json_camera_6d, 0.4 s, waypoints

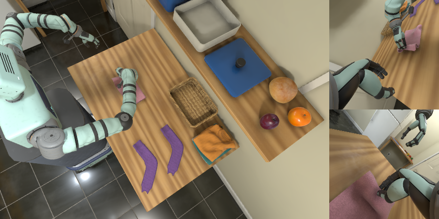R -281 -213 1283, -11 26 96, -60 -79 14, 1, tips 13 33 103, 16 48 105, 3 46 104. L -439 -385 1208, -7 31 95, -100 1 -8, 34, tips 12 -16 104, 18 -63 105, 3 -63 105. Base. Camera 1221, 8 -31 -95
{"right": {"position": [-0.281, -0.213, 1.283], "rotation": [-0.796, 0.556, -0.241, -0.595, -0.791, 0.140], "gripper": 0.001, "thumb": [0.013, 0.033, 0.103], "index": [0.016, 0.048, 0.105], "middle": [0.003, 0.046, 0.104]}, "left": {"position": [-0.439, -0.385, 1.208], "rotation": [0.037, 0.950, -0.311, -0.997, 0.012, -0.082], "gripper": 0.034, "thumb": [0.012, -0.016, 0.104], "index": [0.018, -0.063, 0.105], "middle": [0.003, -0.063, 0.105]}, "base": [0.000, 0.000, 0.000]}

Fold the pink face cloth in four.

{"right": {"position": [-0.279, -0.214, 1.274], "rotation": [-0.795, 0.553, -0.249, -0.592, -0.798, 0.117], "gripper": 0.000, "thumb": [0.017, 0.058, 0.090], "index": [0.017, 0.030, 0.097], "middle": [0.004, 0.037, 0.100]}, "left": {"position": [-0.439, -0.385, 1.208], "rotation": [0.038, 0.950, -0.311, -0.997, 0.012, -0.082], "gripper": 0.034, "thumb": [0.012, -0.016, 0.104], "index": [0.018, -0.062, 0.105], "middle": [0.003, -0.063, 0.105]}, "base": [0.000, 0.000, 0.000]}
